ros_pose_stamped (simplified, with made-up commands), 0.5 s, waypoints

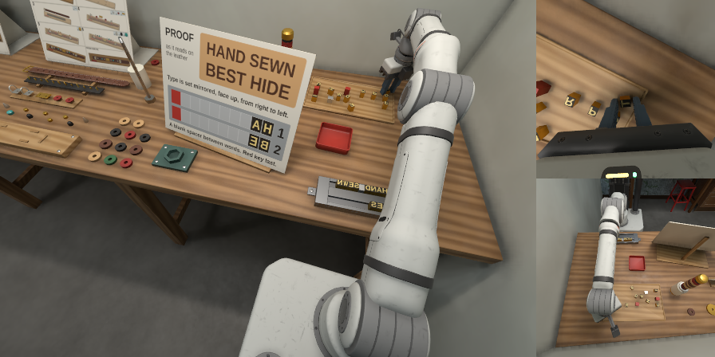R 820 -33 28, 12 0 -99, 53 -85 7, 26. Base. Camera -8 170 541, 54 16 -83, 29 -96 0
pose: {position: {x: 0.8200, y: -0.0327, z: 0.0276}, orientation: {x: 0.959, y: 0.276, z: 0.059, w: 0.018}}
gripper: {position: 0.0262}
base: {forward: 0.0000, left: 0.0000, turn_left: 0.000}

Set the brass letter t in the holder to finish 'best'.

pose: {position: {x: 0.8200, y: -0.0327, z: 0.0356}, orientation: {x: 0.960, y: 0.274, z: 0.060, w: 0.018}}
gripper: {position: 0.0102}
base: {forward: 0.0003, left: 0.0000, turn_left: 0.000}
